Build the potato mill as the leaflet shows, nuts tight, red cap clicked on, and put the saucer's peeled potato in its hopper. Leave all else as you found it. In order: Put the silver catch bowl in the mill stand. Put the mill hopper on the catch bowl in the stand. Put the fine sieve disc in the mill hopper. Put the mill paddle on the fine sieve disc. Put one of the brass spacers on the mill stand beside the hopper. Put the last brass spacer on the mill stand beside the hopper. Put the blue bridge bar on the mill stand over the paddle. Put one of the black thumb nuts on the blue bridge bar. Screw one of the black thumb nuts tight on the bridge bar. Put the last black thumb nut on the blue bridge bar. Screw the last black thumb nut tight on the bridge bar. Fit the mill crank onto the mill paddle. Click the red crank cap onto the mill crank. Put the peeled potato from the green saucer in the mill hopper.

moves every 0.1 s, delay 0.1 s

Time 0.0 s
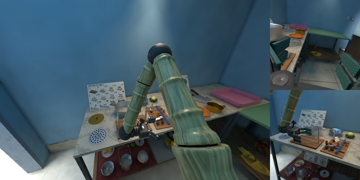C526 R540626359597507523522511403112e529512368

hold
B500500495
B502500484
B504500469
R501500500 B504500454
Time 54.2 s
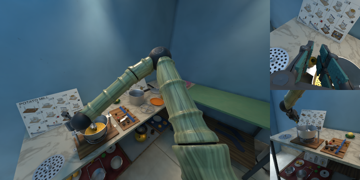C526 R397612354431558543554501584018e530516370

hold
R499501500
R499502500
R499501499
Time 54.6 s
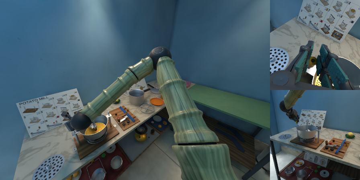C526 R397613354431558543554501584018e530516371

hold
R501500498
R502500499
R502500500
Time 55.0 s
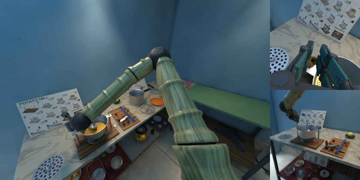C526 R397613354431558544554501584018e529516371

R501500501
R501500501
R500500501
R499500501
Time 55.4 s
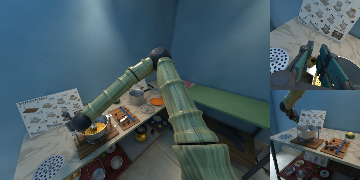C526 R398613354431558543554501584018e530516371

R499502501
R500504501
R500505501
R500506500
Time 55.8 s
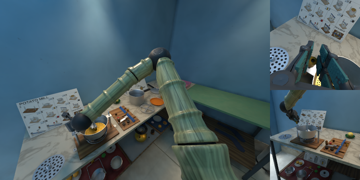C526 R397614354431558543554501584018e530517371

R500506500
R500506500
R500506500
R500506500
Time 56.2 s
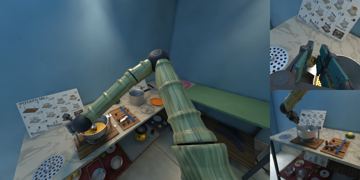C526 R397616354431558544554501584018e529519372

R500505500
R500505500
R500506500
R501506500
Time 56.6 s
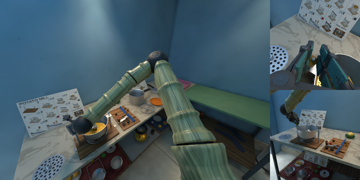C526 R397619354431558544554501584018e528521373

R501505500
hold
R500501500
hold
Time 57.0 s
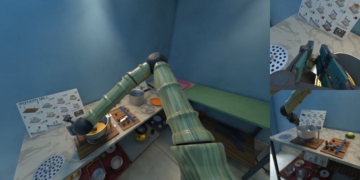C526 R397621354431558544554501584018e527522374

hold
R500501500500500500514
hold
hold
hold
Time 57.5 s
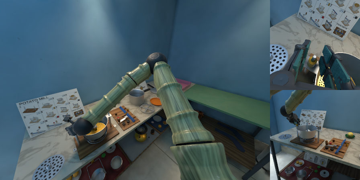C526 R397621354431558544554501584032e527522374

R501496499
R505484497
R511470497
R519459501500502500500
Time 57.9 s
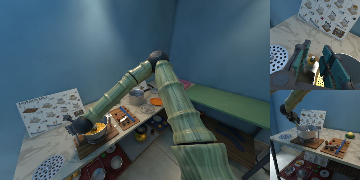C526 R399616353431558544554501584032e529520373

R526457510500505500500e537467482
R532468526500510500500e538475485
R536481539500514499500
R538492548500517499500
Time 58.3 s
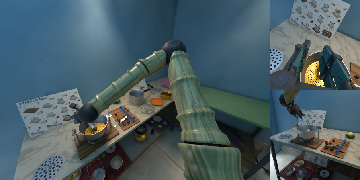C526 R411601361436558551563501578032e544508367

R538498551500519500500
R538502552500519500500
R538505552500519500500
R538509552501520499500
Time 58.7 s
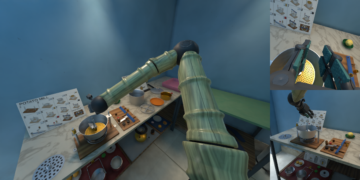C526 R428600383451558565581501559032e558509366

R538514551501520499500
R536519549500520500500
R536523548500520500500
R536528547501519499500
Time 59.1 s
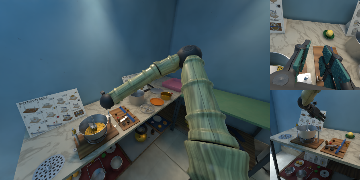C526 R444607405472558576594501533032e564514368

R534531545501519499500
R533535543501519499500
R532536542501519499500
R531537542501519500500
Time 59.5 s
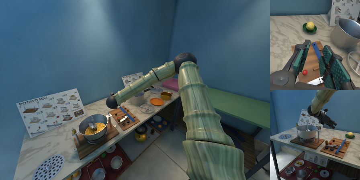C526 R459621424495558581600500506032e564522373

R531536541500517500500
R530535539500513500500e494521510
R528532535501510500500
R521524527501506499500
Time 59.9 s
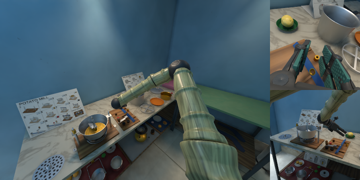C526 R473636442514558580599501483032e561532378

R513515517
R506507507
R502502502
hold
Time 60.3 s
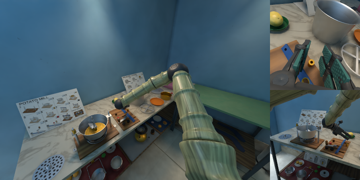C526 R478642448517558580598500479032e561537380

hold
R502511501
R504523504
R504529507
R503528507
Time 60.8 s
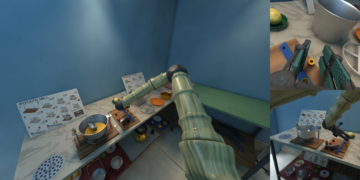C526 R479647450517558580598500479032e561540382

R502520505
R501513503
R500506501
hold
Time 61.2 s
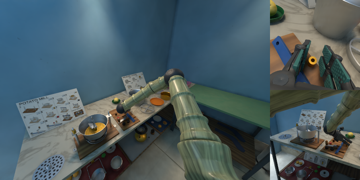C526 R480656452517557580598500479032e559545384

R499499500
hold
hold
hold
R500499500500500501468
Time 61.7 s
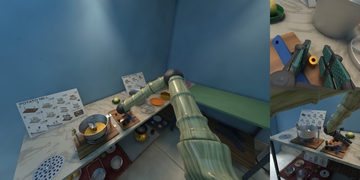C526 R480657452517557580598500479032e558546384

hold
hold
R500500499
R500493499
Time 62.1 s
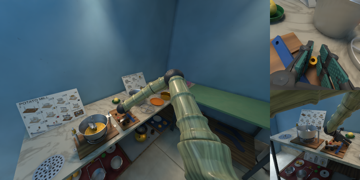C526 R480657452517558580598501479018e559546384

R499481498
R496466493500496500500
R490454484500489499500
R484449476500481499500
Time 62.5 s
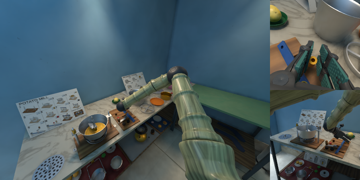C527 R479646450513558581599500484018e562541382

R480450470500473500500
R478452467500469500500
R477454464500467500500
R474458461500466500500
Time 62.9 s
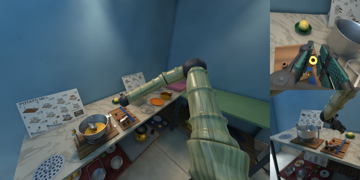C526 R469625437480557579597500525018e578529373

R473465459499466500500
R471472456499466500500e524485481
R469479452499466501500e513483484
R469487451500468500500
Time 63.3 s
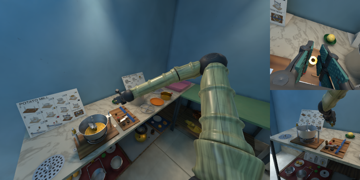C526 R457610418444557560573500568018e593522364

R468494450500471500500
R473500457499478500500
R480502468499488500500
R488502481
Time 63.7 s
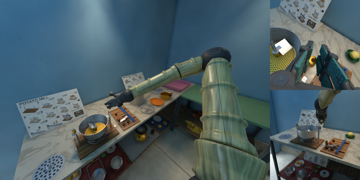C526 R445608399426557536543500590018e591516361

R495501492
R498500498500499500500
hold
hold
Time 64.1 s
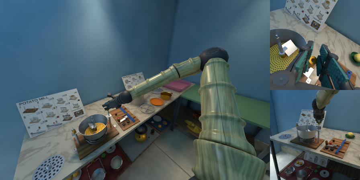C526 R443608395425557534541500591018e589516362

hold
R500500499
R502501498
R503502497499500501500
R503503497
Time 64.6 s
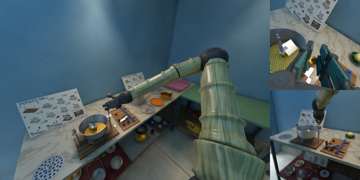C526 R443608395425557534541500591018e590516362

R501504499
R500505500
R499506500
R500505499
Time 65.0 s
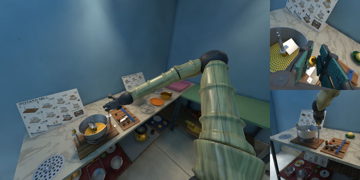C526 R444610395425557533541501591018e592519363

R500505500
R500506500
R499506499
R499505499
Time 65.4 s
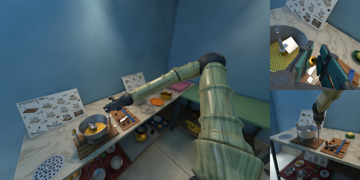C526 R444613395425557533541501591018e592522364

R500505500
R500505500
R499505500
R499505499
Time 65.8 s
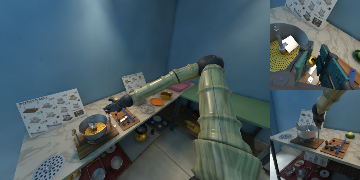C526 R444615395425557533541501591018e592524366

R500505499
R500506500
R499506500
R499505500
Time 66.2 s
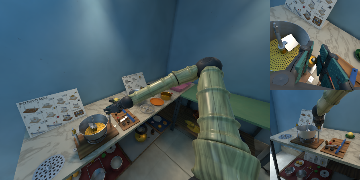C526 R444618395425557533542501591018e592527367

R499504499
R499505499
R500506500
R500506500
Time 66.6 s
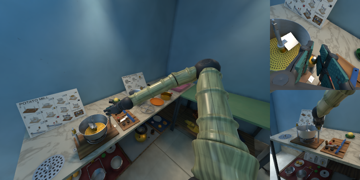C526 R444620395425557534542501591018e592529368

hold
hold
R499502499500500499523
hold
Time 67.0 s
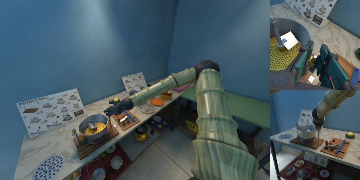C526 R444621395425557534542501591018e592531369

hold
R500499500
R502493499
R505482497
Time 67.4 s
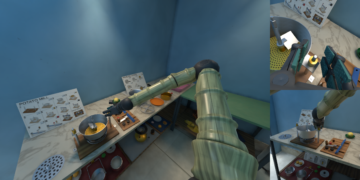C526 R444621395425557534542501591042e592530369

R509474499500498500500
R511474505499493498500
R510477511499489497500
R508483514499486496500
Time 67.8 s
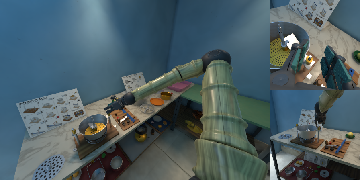C526 R448611396424558528535501594042e593519362

R507491515499483495500
R506495516499482494500e450455480
R505497516499481494500
R507499519500477493500
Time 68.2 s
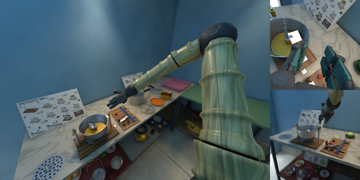C526 R451607402423564507510501600042e578496351

R509500524501471491500
R509501527502465489500
R509505529503461489500
R511511529505459489500
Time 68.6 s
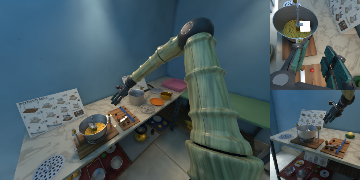C526 R455607413437573475463500593042e557492352

R511517528507458490500
R509520526508458491500
R507525524510458493500
R507529523511458495500
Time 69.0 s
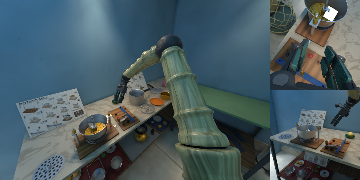C526 R460614425471584454415500553042e537504363

R508532522512458496500
R508533522512458498500
R507532522512458500500e485519509
R506532523512458502500
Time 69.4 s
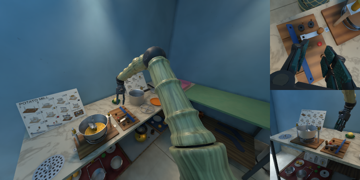C526 R464628435502592462400499492042e523515369

R507534524512461504500
R506533523510467505500
R505527519506479503500
R504519514503491502500
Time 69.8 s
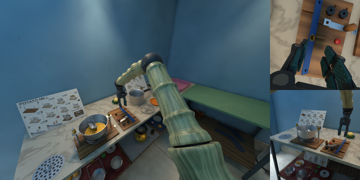C526 R467642445513597480418499443042e521523373

R501511506
R500503501
hold
hold
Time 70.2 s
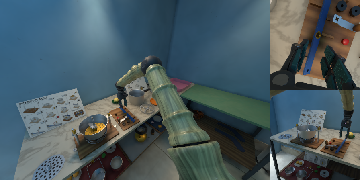C526 R468646448512598482420499439042e521526375

R501512498
R503524496501500500500
R503531496
R502529497
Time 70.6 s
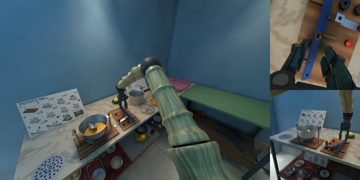C526 R469653447513598483420500439042e521528376

R501521498e499512505
R500514498e500509504
R500507499e500505502
Re500502501
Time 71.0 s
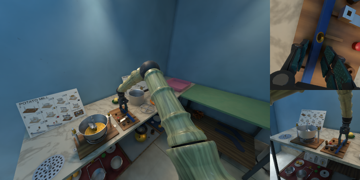C526 R469661446512598483420500439042e520533378

hold
hold
R500500500500500500460
R500500500500500499460
R500500500500500499460
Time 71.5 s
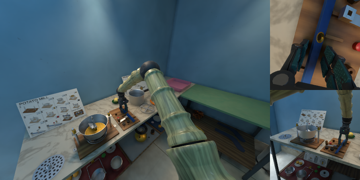C526 R469661446512598483420499439037e520533378

R500500500500500500472
hold
hold
hold
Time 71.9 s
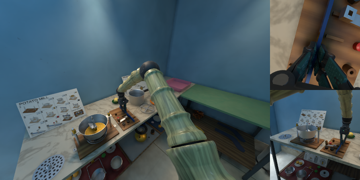C526 R469661446513598483420500439008e520533378

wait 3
R500488500
R500473499
R499456497
R498445494499501501500
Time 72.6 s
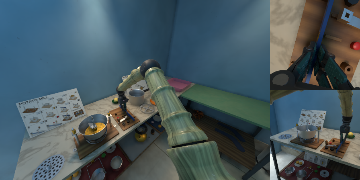C527 R469656446512598483420500439008e521530376

R494442490496507506500e525471489
R491446485493514513500e539477493
R490455481491518518500e549483495
R488462478491521521500
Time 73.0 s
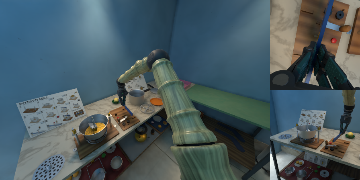C526 R467633442501598478415489448008e531517372

R485465475492522523500
R484467472494522524500
R482470469496522525500
R481472466497522526500
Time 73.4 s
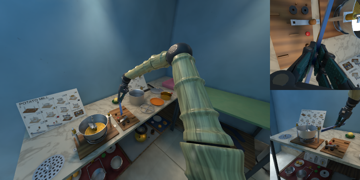C526 R461617431462589475412456480008e556511367

R480477465499521525500
R480481465501521525500
R480486465503521525500
R480490465504521524500
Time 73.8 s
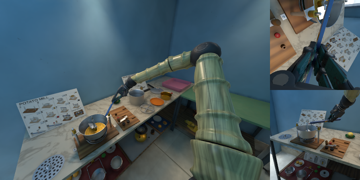C526 R452607417427568493432427506008e583512362

R481495466506520522500
R482499467507519520500e535562515
R484502469508518519500e519560519
R485505470509517518500e500549521
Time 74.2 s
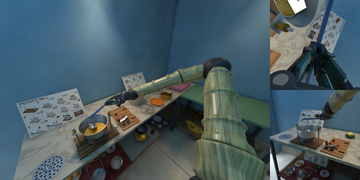C526 R444605402412541524462409516008e601530365

R484506470510516517500e484540524
R483509467510515516500e468535528
R482511464510514515500
R483512466508511511500
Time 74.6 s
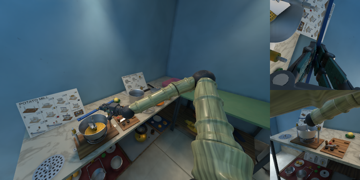C526 R437607390415514550488401508008e593547375

R486511472504506506500
R491507481502502503500
R496503491
hold
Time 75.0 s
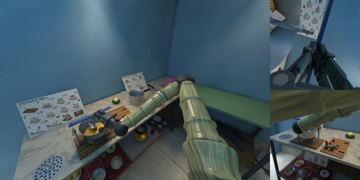C526 R432612378420501560499400501008e576554383

hold
hold
hold
R499501501499500500500
R497502503
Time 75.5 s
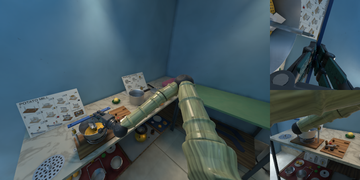C526 R432612378420501560500400501008e575554383

R497503503499500500500
R497503503498500500500
R498504502
R499504500
